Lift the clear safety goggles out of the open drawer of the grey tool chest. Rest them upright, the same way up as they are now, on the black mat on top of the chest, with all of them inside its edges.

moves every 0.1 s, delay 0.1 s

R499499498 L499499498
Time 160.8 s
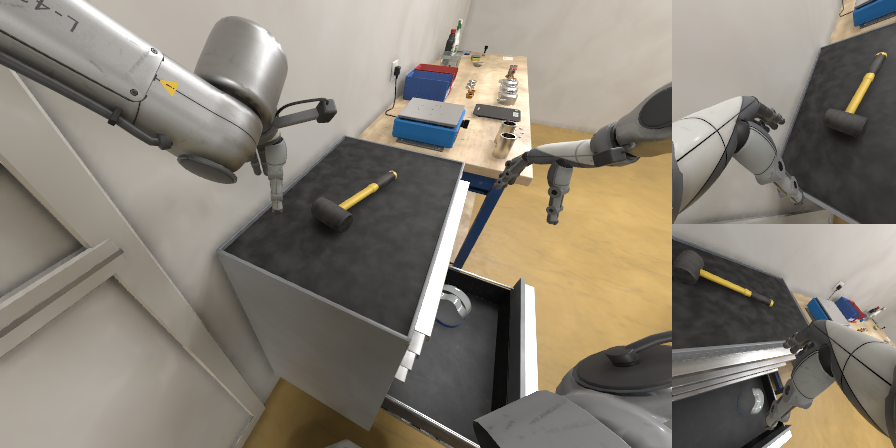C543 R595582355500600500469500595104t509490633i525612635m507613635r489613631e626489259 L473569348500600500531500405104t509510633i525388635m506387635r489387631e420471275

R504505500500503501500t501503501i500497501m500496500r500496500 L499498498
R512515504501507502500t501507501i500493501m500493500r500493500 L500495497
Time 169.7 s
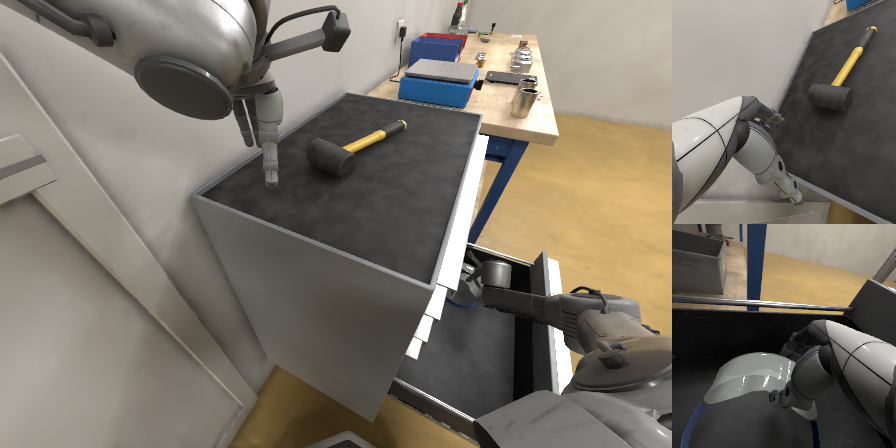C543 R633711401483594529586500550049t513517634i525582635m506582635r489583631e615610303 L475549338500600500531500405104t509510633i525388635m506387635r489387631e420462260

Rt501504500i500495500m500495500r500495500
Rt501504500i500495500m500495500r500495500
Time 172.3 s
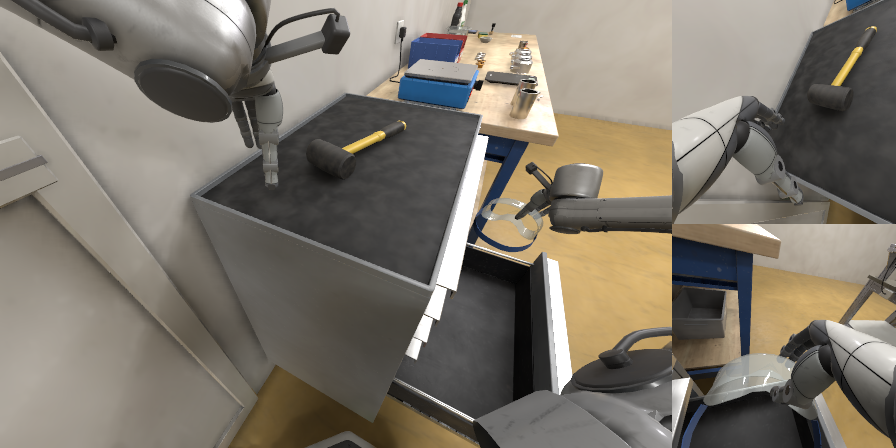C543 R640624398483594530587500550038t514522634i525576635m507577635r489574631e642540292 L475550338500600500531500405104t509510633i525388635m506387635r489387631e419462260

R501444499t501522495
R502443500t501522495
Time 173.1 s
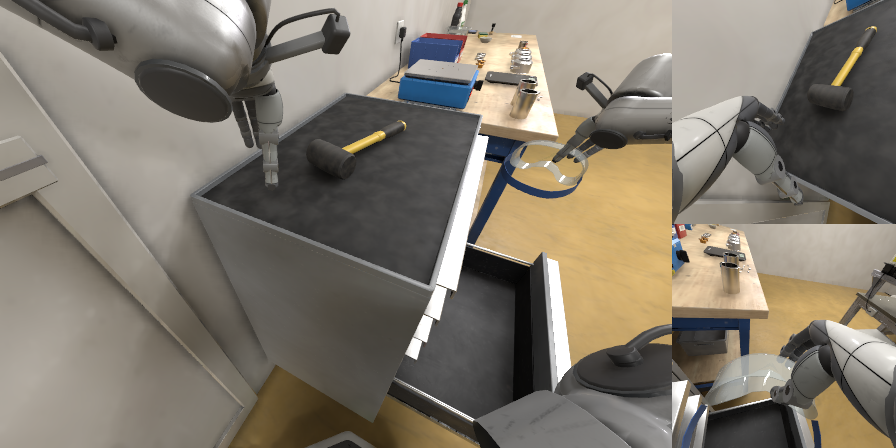C543 R642577399483594529586500550038t514522634i525576635m507577635r489574631e638517282 L475550338500600500531500405104t509510633i525388635m506387635r489387631e420462260

R493445503t501522495
R487448507t501522495
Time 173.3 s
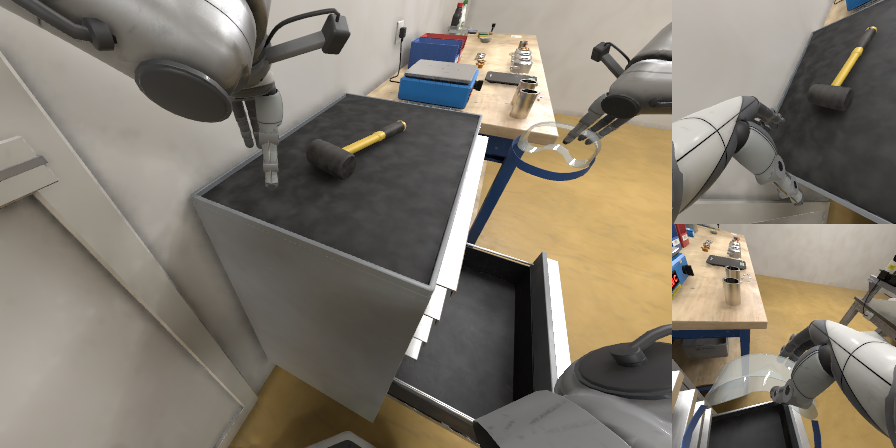C543 R641565400483594529586500550038t514522634i525576635m507577635r489574631e638515281 L475550338500600500531500405104t509510633i525388635m506387635r489387631e420462261

R480451511t501522495
R472458515t501522495
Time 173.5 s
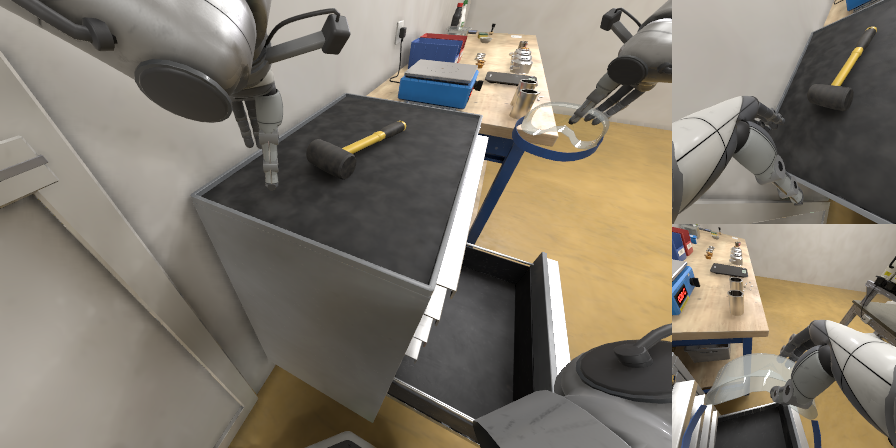C543 R638555402483594529586500550038t514522634i525576635m507577635r489574631e638517283 L475549338500600500531500405104t509510633i525388635m506387635r489387631e420462261

R464465519t501522495e491536547
R458474522t501522495e483532553
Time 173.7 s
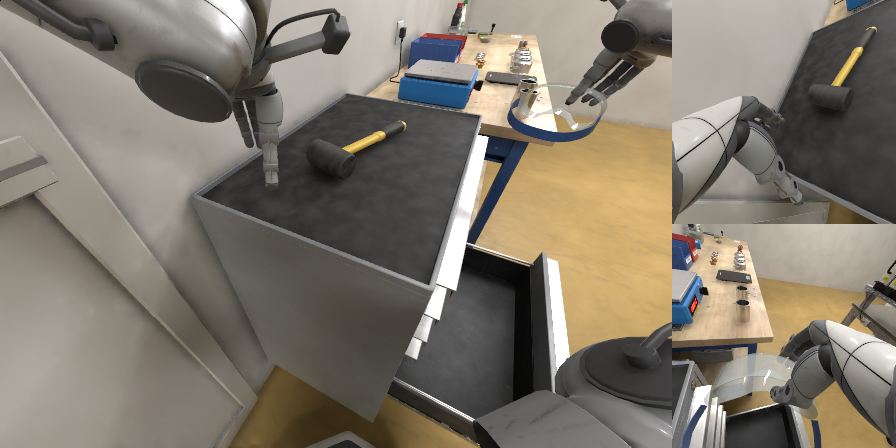C543 R632546405483594529586500550038t514522634i525576635m507577635r489574631e638523290 L475549338500600500531500405104t509510633i525388635m506387635r489387631e420462261

R453481524t501522495
R452490525t501522495
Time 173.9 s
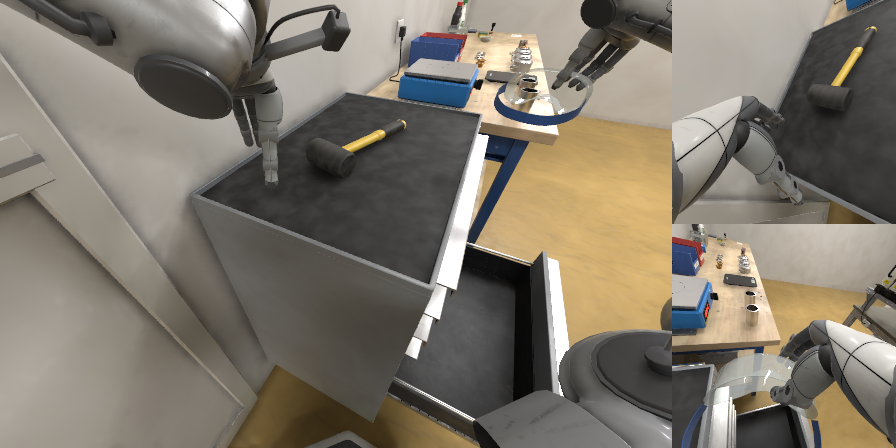C543 R622541410483594529586501550038t514522634i525576635m507577635r489574631e635529301 L475549338500600500531500405104t509510633i525388635m506387635r489387631e419462260

R451495525t501522495
R450498525t501522495
